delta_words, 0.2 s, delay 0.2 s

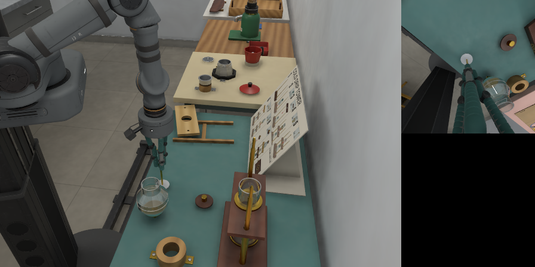R -130 723 797, 0 100 0, 99 0 -15, 13. Base. Camera 1564, 0 60 80, 100 0 0

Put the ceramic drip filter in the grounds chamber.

R right 6 up 28 near 5 tipaway 0 close 5 B500500500
